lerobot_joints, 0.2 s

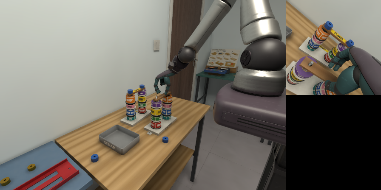R joints 53 35 42 129 29 -15 -58, 463 -69 1013, 1 -2 -100, 100 4 1, 30, tips 15 23 124, 24 68 125, 6 68 126, -10 42 57, -22 42 51. Torso joints 815. Base. Camera 61 599 1283, 59 -73 -35, -78 -63 0
{"j1.pos": 53.4, "j2.pos": 35.1, "j3.pos": 41.7, "j4.pos": 129.4, "j5.pos": 29.2, "j6.pos": -14.7, "j7.pos": -58.0, "grip.pos": 31, "thumb_x.pos": 14.7, "thumb_y.pos": 22.8, "thumb_z.pos": 124.4, "index_x.pos": 24.2, "index_y.pos": 67.9, "index_z.pos": 125.3, "middle_x.pos": 5.7, "middle_y.pos": 68.0, "middle_z.pos": 125.6, "ring_x.pos": -9.9, "ring_y.pos": 42.3, "ring_z.pos": 56.6, "little_x.pos": -22.2, "little_y.pos": 41.6, "little_z.pos": 51.3, "t1.pos": 815.3, "forward.pos": 0.0, "left.pos": 0.0, "turn_left.pos": 0.0}

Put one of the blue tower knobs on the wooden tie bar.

{"j1.pos": 41.7, "j2.pos": 29.4, "j3.pos": 38.0, "j4.pos": 129.6, "j5.pos": 38.4, "j6.pos": -14.1, "j7.pos": -56.7, "grip.pos": 44, "thumb_x.pos": 14.7, "thumb_y.pos": 17.7, "thumb_z.pos": 124.4, "index_x.pos": 24.2, "index_y.pos": 75.4, "index_z.pos": 125.3, "middle_x.pos": 5.7, "middle_y.pos": 75.4, "middle_z.pos": 125.6, "ring_x.pos": -9.9, "ring_y.pos": 40.9, "ring_z.pos": 61.5, "little_x.pos": -21.2, "little_y.pos": 40.1, "little_z.pos": 55.3, "t1.pos": 815.2, "forward.pos": 0.0, "left.pos": 0.0, "turn_left.pos": 0.0}
